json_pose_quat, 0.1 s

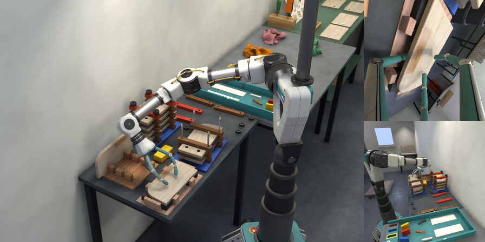R 524 29 62, -55 41 -73, -51 52 68, 70, tips 0 -48 199, 33 19 199, -33 19 199. Base. Camera 626 1570 1437, -8 -82 -57, -99 10 0
{"arm": {"position": [0.524, 0.029, 0.062], "rotation": [0.183, 0.370, -0.853, -0.320], "gripper": 0.070, "thumb": [0.000, -0.048, 0.199], "index": [0.033, 0.019, 0.199], "middle": [-0.033, 0.019, 0.199]}, "base": [0.000, 0.000, 0.000]}

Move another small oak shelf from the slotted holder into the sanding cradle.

{"arm": {"position": [0.524, 0.030, 0.051], "rotation": [0.182, 0.370, -0.853, -0.319], "gripper": 0.067, "thumb": [0.000, -0.043, 0.199]}}
